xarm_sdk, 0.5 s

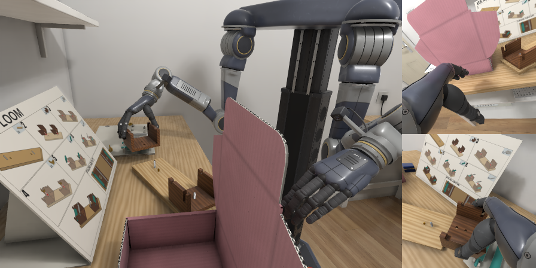R 461 -303 101, 15 41 -90, 97 -22 7, 96, tips 14 -10 122, 21 107 123, 4 101 126, -13 108 120, -28 105 101. L 442 257 106, 18 -31 -93, -95 20 -25, 96, tips 15 12 123, 21 -106 124, 4 -106 125, -13 -107 122, -28 -104 102. Base. Camera 869 392 391, -67 -66 -34, -71 70 3
right.set_servo_cartesian([460.9, -302.9, 101.3, 175.7, -25.4, 79.2])
right.set_gripper_position(850)
right.move_thumb(14.3, -10.3, 121.9)
right.move_index(20.8, 106.7, 122.9)
right.move_middle(3.8, 100.8, 126.0)
right.move_ring(-12.7, 107.8, 120.1)
right.move_little(-28.3, 105.3, 101.2)
left.set_servo_cartesian([442.0, 257.2, 106.4, -165.0, -14.9, -106.0])
left.set_gripper_position(850)
left.move_thumb(15.0, 12.0, 123.1)
left.move_index(21.1, -105.6, 124.2)
left.move_middle(4.0, -106.2, 125.3)
left.move_ring(-12.6, -106.9, 121.5)
left.move_little(-28.1, -104.4, 102.2)
base.move(0.0, 0.0, 0.0)

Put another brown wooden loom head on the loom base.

right.set_servo_cartesian([467.1, -262.8, 97.6, 175.7, -25.7, 82.7])
right.set_gripper_position(742)
right.move_thumb(13.3, 5.7, 123.9)
right.move_index(20.7, 93.0, 126.6)
right.move_middle(4.6, 89.0, 126.6)
right.move_ring(-12.8, 105.0, 121.3)
right.move_little(-28.2, 105.2, 101.1)
left.set_servo_cartesian([442.0, 257.5, 106.3, -165.0, -15.0, -106.0])
